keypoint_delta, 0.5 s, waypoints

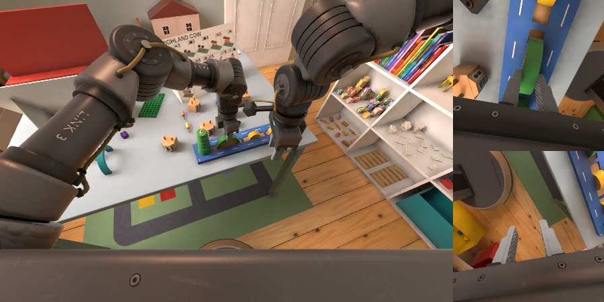R 134 391 277, 0 100 0, 0 0 100, 36. L 5 552 461, -1 100 1, 34 1 -94, 23. Base. Head 0 55. Camera 623, 0 82 57, 100 0 0

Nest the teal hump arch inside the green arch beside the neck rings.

R500500500 L498491501507501482493501520 B500500500 E500500
